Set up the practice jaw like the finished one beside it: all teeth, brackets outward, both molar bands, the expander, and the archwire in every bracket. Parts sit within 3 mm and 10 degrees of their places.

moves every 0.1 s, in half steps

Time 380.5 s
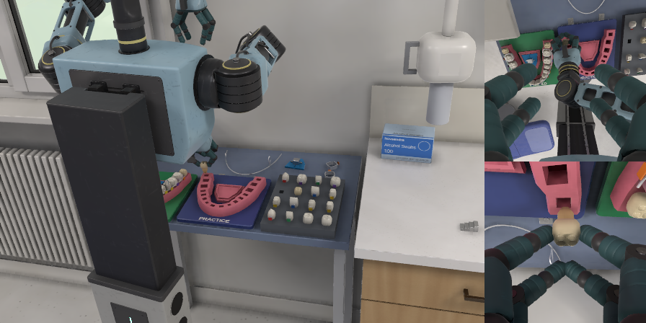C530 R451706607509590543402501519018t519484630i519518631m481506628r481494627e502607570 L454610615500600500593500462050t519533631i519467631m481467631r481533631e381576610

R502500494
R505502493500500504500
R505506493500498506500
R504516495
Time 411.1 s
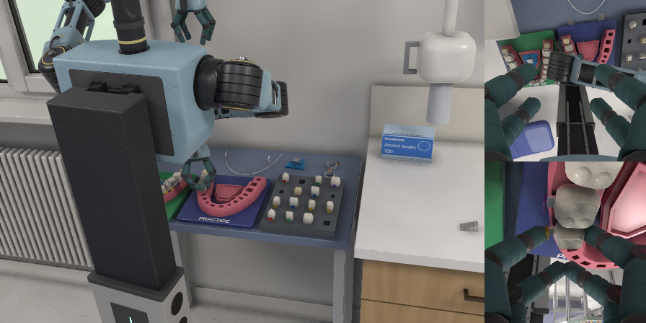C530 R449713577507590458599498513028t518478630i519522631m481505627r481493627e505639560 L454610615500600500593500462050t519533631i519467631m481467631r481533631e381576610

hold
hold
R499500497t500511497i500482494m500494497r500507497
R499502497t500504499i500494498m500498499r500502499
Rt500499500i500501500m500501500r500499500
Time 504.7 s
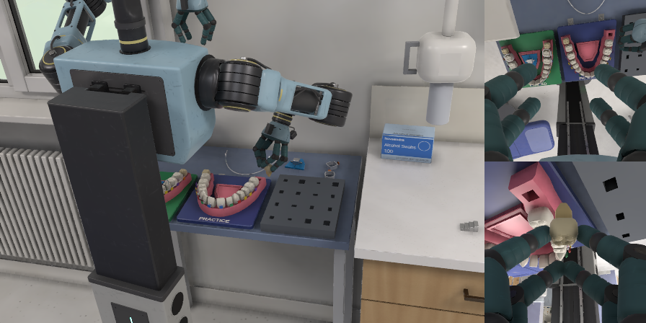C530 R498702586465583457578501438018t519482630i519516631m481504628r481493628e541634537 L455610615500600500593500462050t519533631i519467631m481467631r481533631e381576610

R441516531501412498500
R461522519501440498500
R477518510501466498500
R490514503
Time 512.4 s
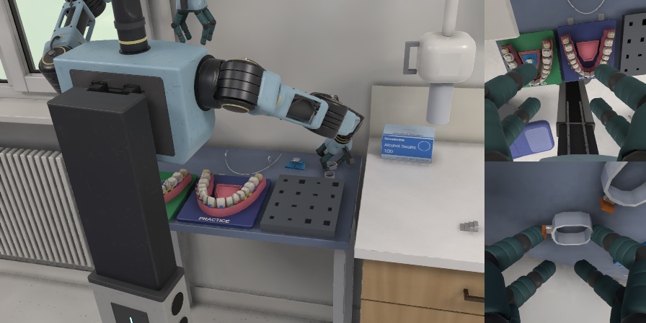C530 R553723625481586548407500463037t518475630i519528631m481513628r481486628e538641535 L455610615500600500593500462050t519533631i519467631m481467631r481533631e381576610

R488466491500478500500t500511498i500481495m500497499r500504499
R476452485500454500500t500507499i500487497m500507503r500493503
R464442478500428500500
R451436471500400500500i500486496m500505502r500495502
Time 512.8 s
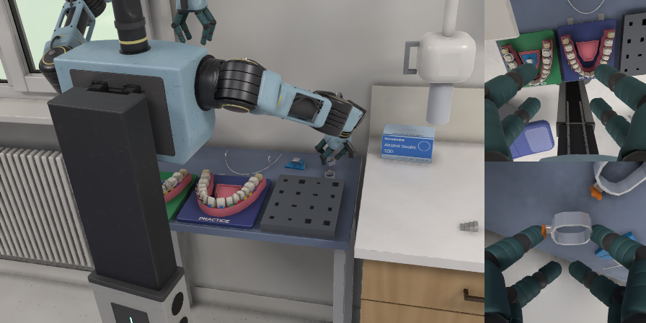C530 R551718624474586544414500449038t518475631i519528631m481511627r481489627e540638534 L455610615500600500593500462050t519533631i519467631m481467631r481533631e381576610

R441432465499380502500t500510498i500484496m500499500r500501500
R436430461501366503500t500511497i500481495m500496498r500504499
R435428458501360503500t500513496i500480494m500494497r500506498
R436428454499358502500t500514496i500477493m500493497r500507497
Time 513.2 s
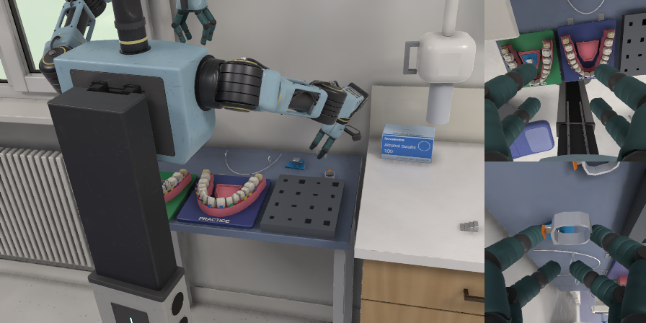C530 R541707617451586514473501404037t518475631i519528631m481511627r481488627e537633543 L455610615500600500593500462050t519533631i519467631m481467631r481533631e381576610

R437428453497358501500t500515495i500475492m500493497r500507497
R439430451497358501500t500515496
R441436452497356501500m500498499
R445450454497356501500
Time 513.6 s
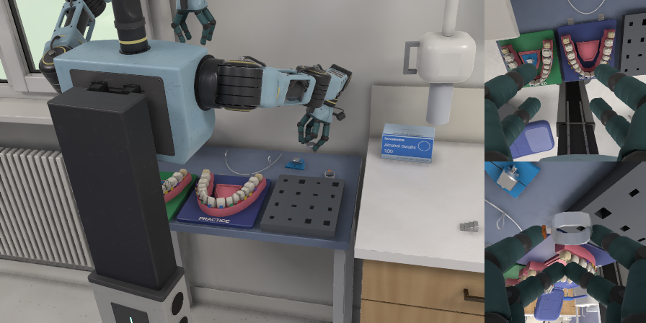C530 R532697609456586475550501414037t518475631i519528631m481506625r481493625e530627554 L455610615500600500593500462050t519533631i519467631m481467631r481533631e381576610

R447468454497356501500
R448484457497358501500
R449492459497358501500
R450496462498358499500
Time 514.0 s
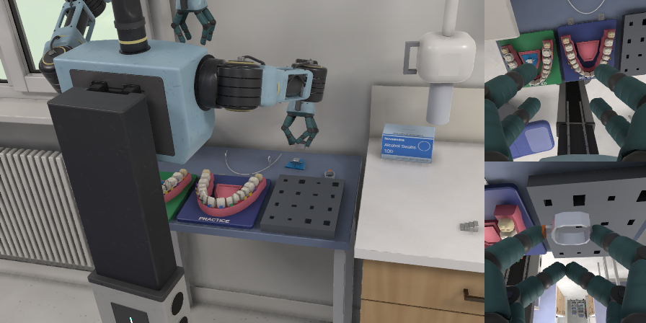C530 R524693602488586451597500477037t518475631i519528631m481507625r481493625e529626555 L455610615500600500593500462050t519533631i519467631m481467631r481533631e381576610

R451496465498358499500
R451498466498360499500
R448498468497360501500
R449500470497362501500
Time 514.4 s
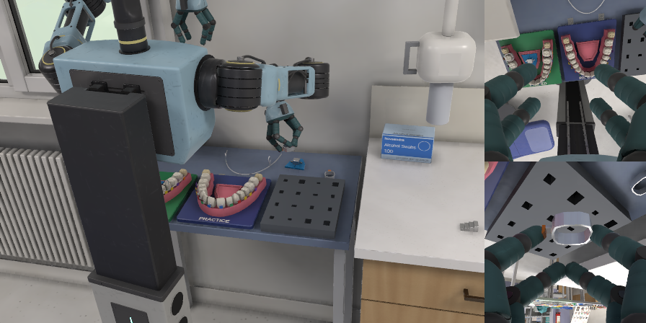C530 R517693597529586458584499555037t518475631i519528631m481507625r481493625e532624553 L454610615500600500593500462050t519533631i519467631m481467631r481533631e381576610

R446498473497360501500
R446500473497360501500
R443498474498360499500
R442498474498362499500
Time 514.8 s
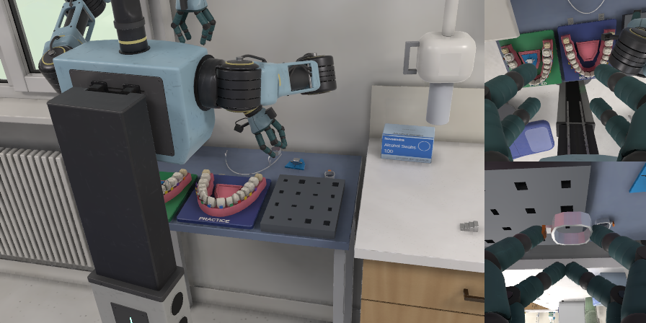C530 R509693594551586491518499598037t518475631i519528631m481507625r481493625e535620552 L454610615500600500593500462050t519533631i519467631m481467631r481533631e381576610

R440500473497362501500
R437506474497362501500
R437516474497364501500
R442536474500376500500
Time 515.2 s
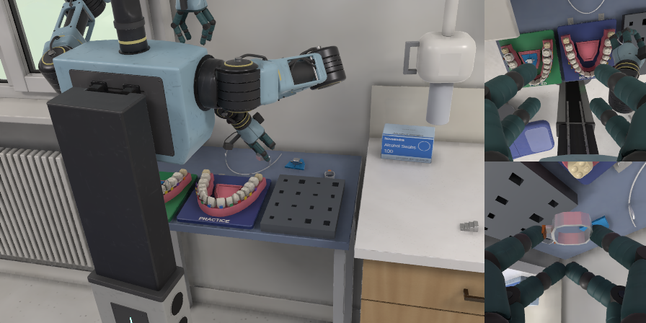C530 R499694592543585529443500582037t518475631i519528631m481507625r481493625e539614549 L454610615500600500593500462050t519533631i519467631m481467631r481533631e381576610

R449562476499394502500
R460570481499422502500
R473560486499450502500
R486540492500474500500
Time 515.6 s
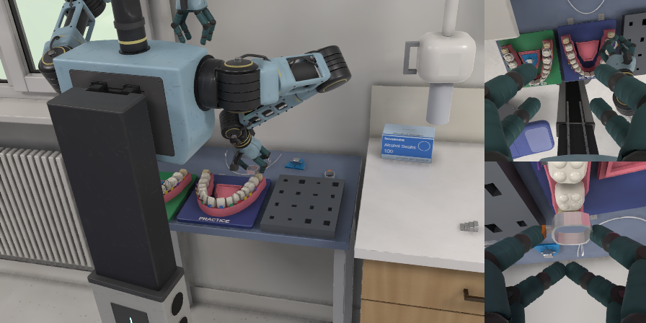C530 R492704589523586546410500544037t518475631i519528631m481507625r481493625e541615547 L455610615500600500593500462050t519533631i519467631m481467631r481533631e381576610

R493520495500488500500
Rt500513497i500479494m500501501r500499501
Rt500508498i500485496m500507503r500493503
Rt500507499i500487497m500509503r500491503
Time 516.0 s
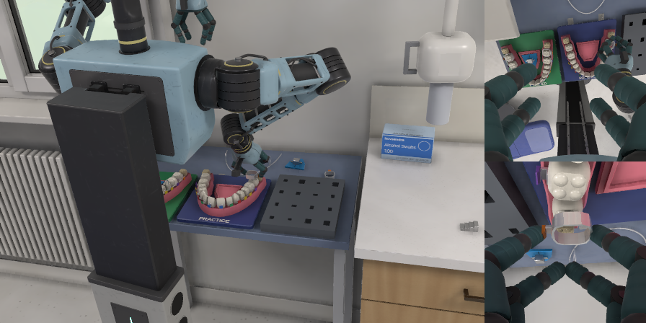C530 R491706589520586548408500539037t518475631i519528631m481508626r481492626e541616547 L455610615500600500593500462050t519533631i519467631m481467631r481533631e381576610

hold
hold
hold
R500500500
R502500501
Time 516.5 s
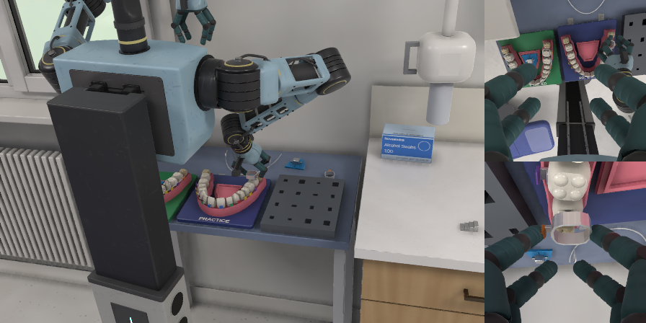C530 R491706589520586547408500539038t518474631i519528631m481516628r481484628e541616547 L455610615500600500593500462050t519533631i519467631m481467631r481533631e381576610

hold
hold
R501500498
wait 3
R499500497498502499500
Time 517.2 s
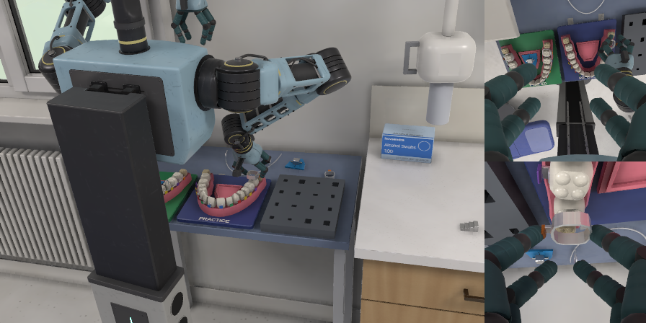C530 R491707589520586547408500539038t518474631i519528631m481516628r481484628e541616547 L455610615500600500593500462050t519533631i519467631m481467631r481533631e381576610

R501502496
R501504496497502501500
R501514496
R501522496
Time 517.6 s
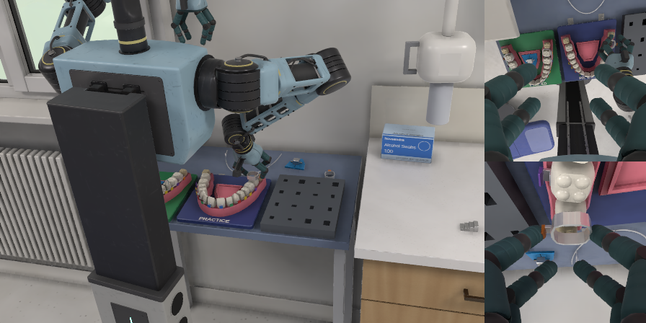C530 R492708589520586546408500540038t518474631i519528631m481516628r481484628e541617547 L455610615500600500593500462050t519533631i519467631m481467631r481533631e381576610

R499530497
R499530497
R498524499
R499516497
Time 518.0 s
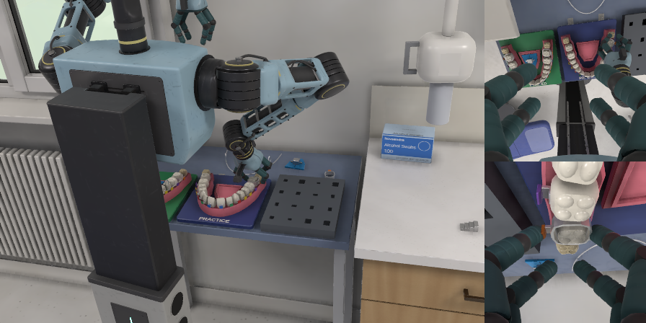C530 R492713589520586546408500540038t518474631i519528631m481516628r481484628e540619547 L455610615500600500593500462050t519533631i519467631m481467631r481533631e381576610

hold
hold
hold
hold
R498500499t500504499i500494499
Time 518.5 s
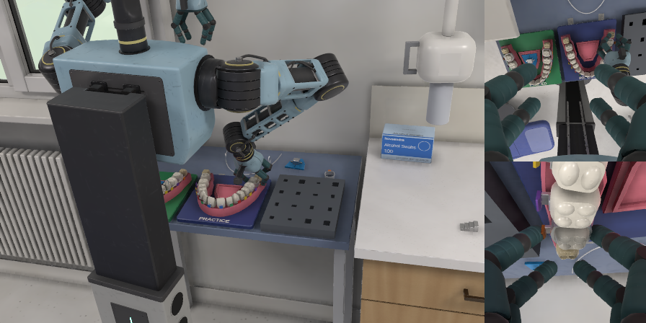C530 R492714589520586546408500540038t518474631i519528631m481516628r481484628e539620547 L455610615500600500593500462050t519533631i519467631m481467631r481533631e381576610

R498502499t500499500i500499500
R498500499t500498500i500502500m500502500r500498500
R501496498t500496500i500504500m500505500r500495500
R501482498t500490500i500511500m500515502r500485502
R503466499500502500500t500483499i500518499m500523502r500477502
R514452503500510500500t500487500i500512500m500521502r500479502
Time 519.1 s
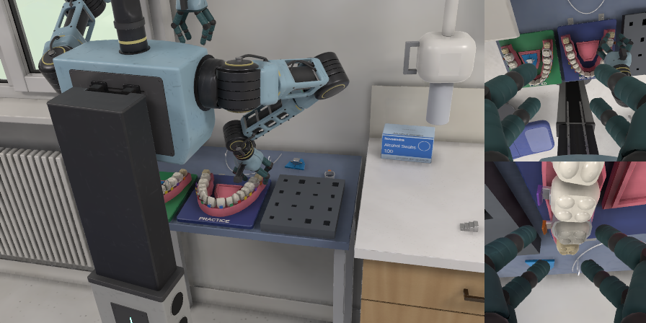C530 R492711589520586546409500540057t518464631i519537631m481527630r481473630e540619547 L455610615500600500593500462050t519533631i519467631m481467631r481533631e381576610

R531448509500520500500t500493500i500505500m500515501r500485501
R565460520501540498500t500499500
R599476531501558498500
R631492543503578499500m500502500r500498500
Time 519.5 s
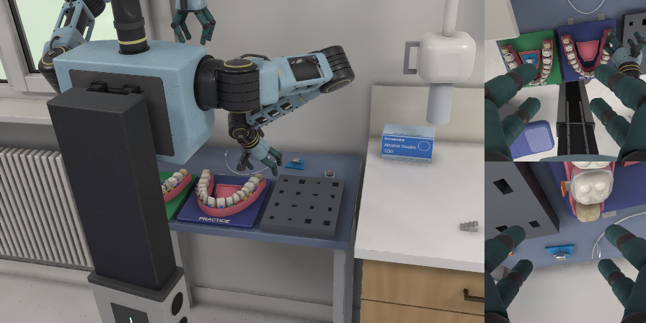C530 R501705591529586541418500557070t518457631i519543631m481541631r481459631e543614544 L454610615500600500593500462050t519533631i519467631m481467631r481533631e381576610

R651502548503590499500
R661514550501596498500
R665528549501598498500
R660540547501596498500
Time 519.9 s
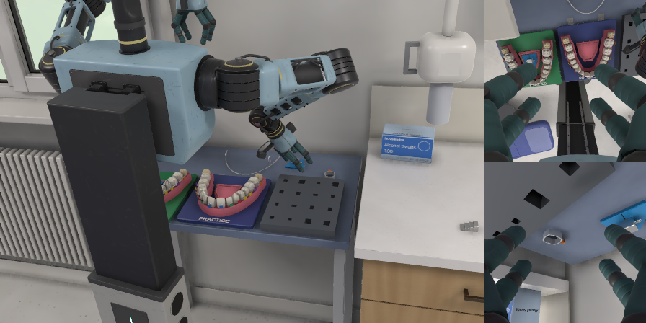C530 R527707599546586521457501590069t518457631i519543631m481542631r481458631e545615542 L455610615500600500593500462050t519533631i519467631m481467631r481533631e381576610

R650548544501592498500
R623546536501576498500
R593542526503558499500
R556530517503536497500
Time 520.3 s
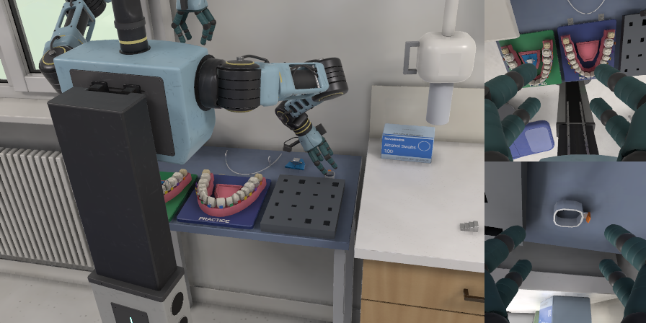C530 R549715606551586498502501600069t518457631i519543631m481542631r481458631e539622547 L455610615500600500593500462050t519533631i519467631m481467631r481533631e381576610

R529518507503520497500
hold
hold
hold
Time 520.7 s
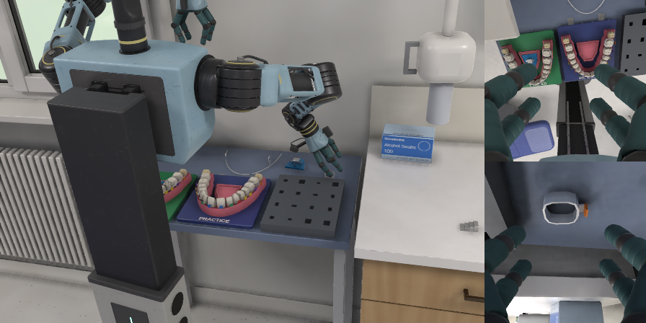C530 R553717607552585494511500599069t518457631i519543631m481542631r481458631e537625548 L455610615500600500593500462050t519533631i519467631m481467631r481533631e381576610

hold
R500504500500496500500t500505500i500495500m500495500r500505500
R500510500
R500522500500494500500t500505500m500495500r500505500
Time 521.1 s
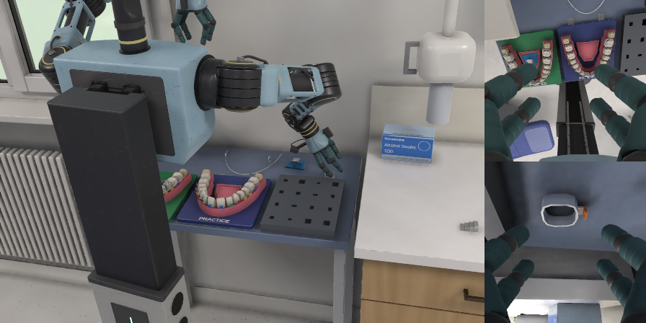C530 R553718607552586495509500600062t518461631i519539631m481539631r481461631e536625548 L455610615500600500593500462050t519533631i519467631m481467631r481533631e381576610

R501530498500494500500t500505500i500495500m500495500r500505500
R499530497t500505500i500495500m500495500r500505500
R498524499t500505500i500495500m500495500r500505500
Rt500505500i500495500m500495500r500505500
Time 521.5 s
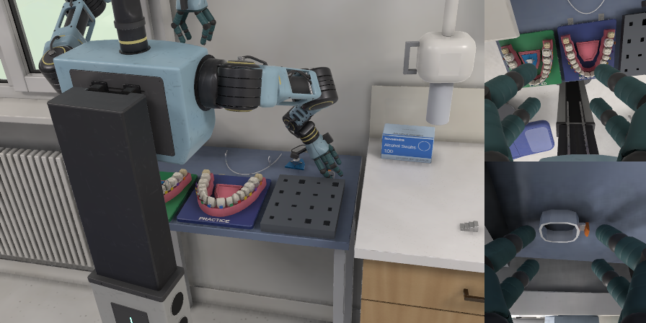C530 R554723607552586496507500600051t518467631i519534631m481534631r481466631e534628549 L455610615500600500593500462050t519533631i519467631m481467631r481533631e381576610

Rt500505500i500495500m500495500r500505500
R497500497t500505500i500495500m500495500r500505500
Rt500505500i500495500m500495500r500505500
Rt500505500i500495500m500495500r500505500
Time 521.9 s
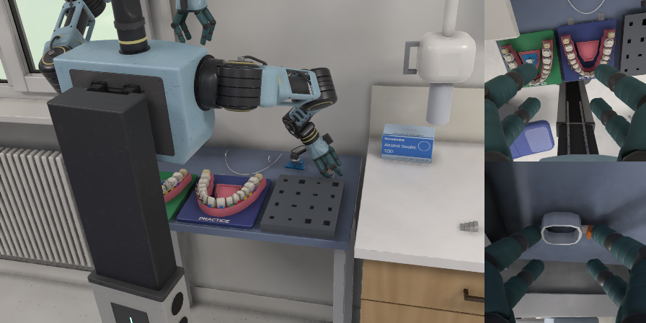C530 R553723607552586496507500600042t518473631i519530631m481529631r481471631e534629549 L455610615500600500593500462050t519533631i519467631m481467631r481533631e381576610

Rt500505500i500495500m500495500r500505500
Rt500501500i500498500m500497500r500503500
R501502498t500505499i500489498m500492498r500508498
R501498498t500510496i500481494m500485495r500515495
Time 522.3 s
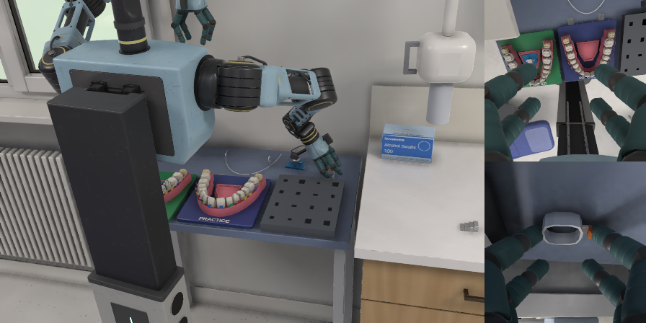C530 R554723607552586497507500600039t518474631i519529631m481523630r481477630e534629549 L454610615500600500593500462050t519533631i519467631m481467631r481533631e381576610

R499494497t500514495i500476492m500481493r500519493
R494476498500498500500t500511496i500481494m500489496r500511496
R484448496500494500500t500509498i500486497m500499500r500501500
R462418494500484500500t500508499i500489498m500506503r500494503
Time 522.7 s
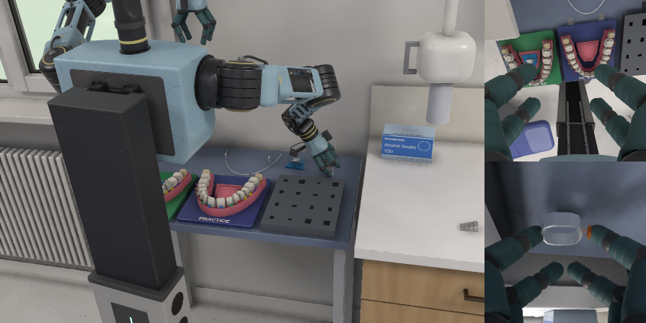C530 R552719607552586498505500600038t518475630i519528631m481510626r481490626e536626548 L455610615500600500593500462050t519533631i519467631m481467631r481533631e381576610

R430398493500470500500i500487498r500495503
R393400489500454500500t500510498i500485497m500501501r500499501
R362420486500440500500t500511497i500482495m500497499r500503499
R339450484498432499500t500513497i500480495m500494498r500506498
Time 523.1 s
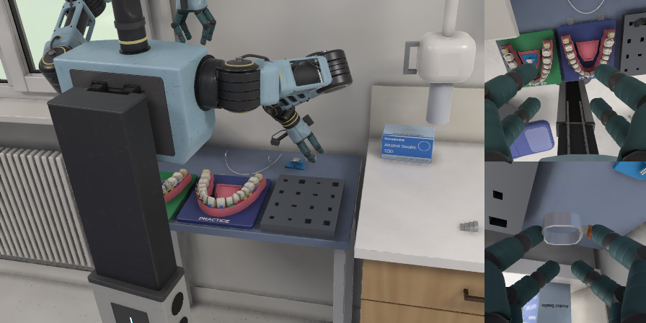C530 R535704606550586512479499598037t518475631i519529631m481513628r481488628e542616545 L455610615500600500593500462050t519533631i519467631m481467631r481533631e381576610

R327474484498426499500t500514496i500477493m500493497r500507497
R321490482498424499500t500515496i500475493m500493497r500507497
R319496481500422500500e462510537
R319498481499422502500i500475492e451512544
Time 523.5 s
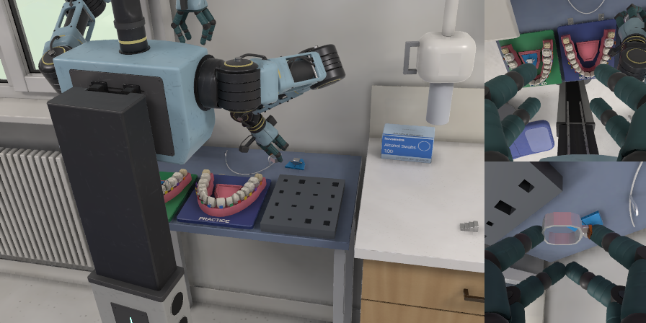C530 R506702604542585531440500580037t518475631i519528631m481507625r481493626e538615550 L455610615500600500593500462050t519533631i519467631m481467631r481533631e381576610

R319498481499422502500i500476492e441514548
R317500480499422502500
R317500480500422500500
R322502480500424500500
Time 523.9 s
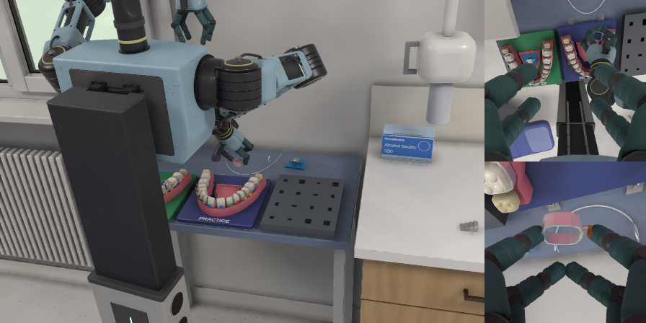C530 R476702602525585546412500547037t518475631i519528631m481507625r481493626e528616558 L455610615500600500593500462050t519533631i519467631m481467631r481533631e381575610

R332504480499428502500
R357510482499438502500
R388520486499452502500
R427524490499468502500e452504518
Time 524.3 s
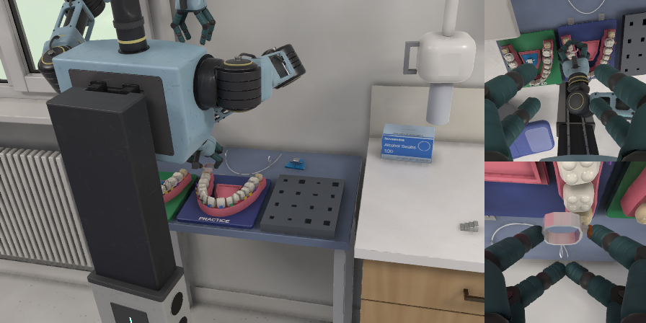C530 R453704600508586551401501515037t518475631i519528631m481507625r481493626e515618565 L454610615500600500593500462050t519533631i519467631m481467631r481533631e381575610

R460520493e467496513
R482512496502492501500e479492509
Rt500513497i500479494m500501501r500499501
R499502497500498500500t500508498i500486497m500507503r500493503
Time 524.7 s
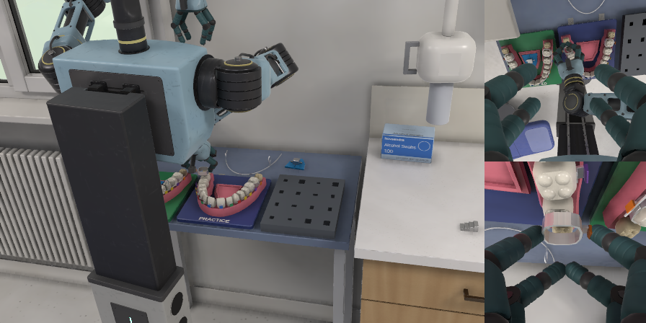C530 R449707599505585552400500510037t518475631i519528631m481508626r481493626e510618567 L454610615500600500593500462050t519533631i519467631m481467631r481533631e381576610

R501500498t500507498i500488497m500509503r500491503
hold
hold
Rt500507499
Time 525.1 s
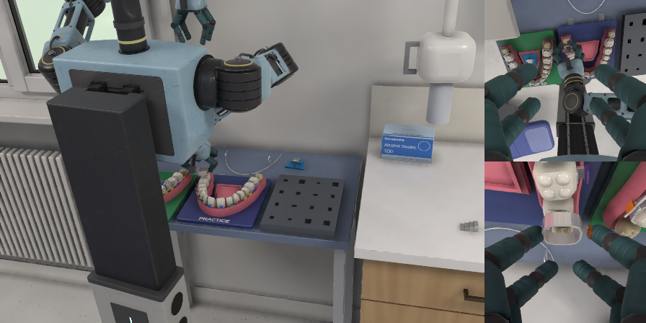C530 R449707599505586551400500509038t518475631i519529631m481515628r481485628e510617567 L454610615500600500593500462050t519533631i519467631m481467631r481533631e381576610

hold
hold
R501498496
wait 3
R501500498
R501500498500498500500
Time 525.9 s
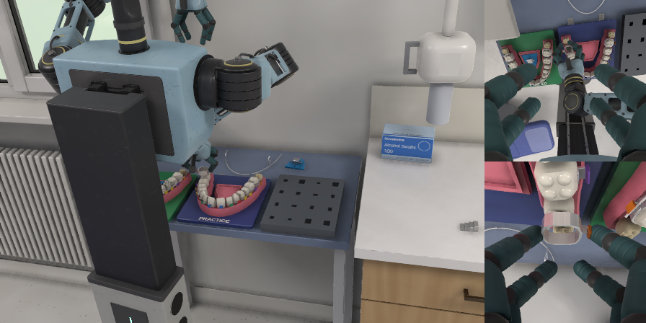C530 R450707599505586551400500509038t518474631i519528631m481516628r481484629e510617567 L454610615500600500593500462050t519533631i519467631m481467631r481533631e381576610

R503502497500496500500
R503506497
R503514497500496500500
R501522498
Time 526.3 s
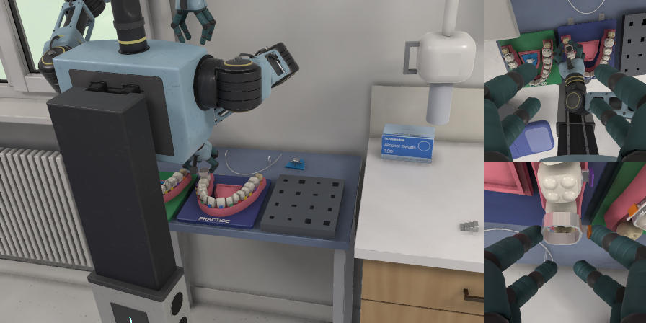C530 R450708599504586551400500508038t518474631i519528631m481516628r481484629e511618567 L454610615500600500593500462050t519533631i519467631m481467631r481533631e381576610

R501528498
R501530498
R500526496
R499516497
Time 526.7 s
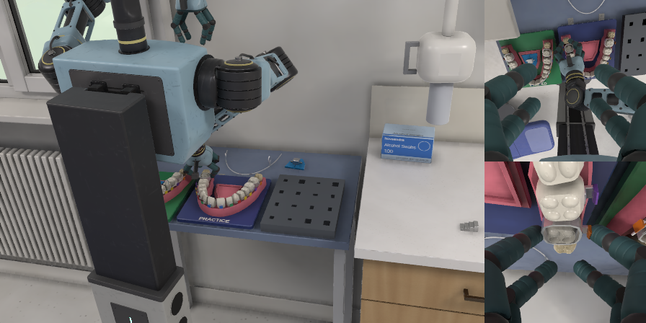C530 R450712599504586551400500507038t518474631i519528631m481516628r481484629e510620567 L454610615500600500593500462050t519533631i519467631m481467631r481533631e381576610

R499508497
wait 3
R501500498t500504499i500494499
R501502498t500501500i500501500
R501500498t500498500i500502500m500502500r500498500
R501496498t500495500i500504500m500505500r500495500
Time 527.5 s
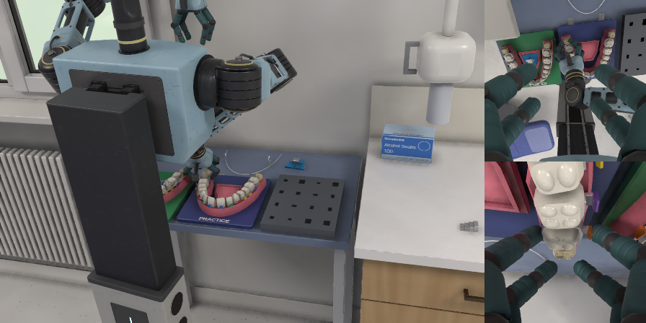C530 R450714599504586551400500507040t518474631i519530631m481516629r481484629e509621567 L454610615500600500593500462050t519533631i519467631m481467631r481533631e381576610

R501484498t500491500i500507500m500513501r500487501
R503470499t500493500m500513502r500486502
R512458502500508500500t500497500i500501500m500512502r500488502
R526454510499518502500
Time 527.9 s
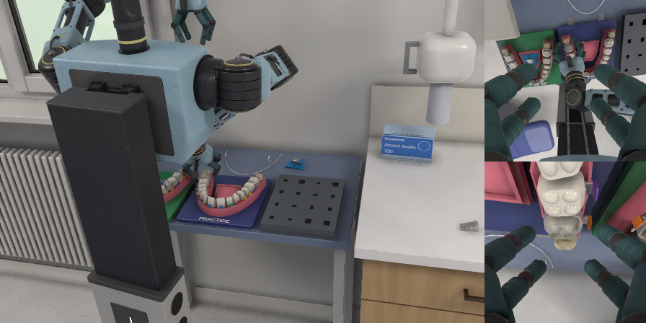C530 R451710599504586551400500508054t518466631i519536631m481528630r481472630e510619567 L454610615500600500593500462050t519533631i519467631m481467631r481533631e381576610

R558466522496540505500r500496501
R592480535495562509500m500502501
R627492548492584514500
R652498555492600516500m500501500r500499500e572508463
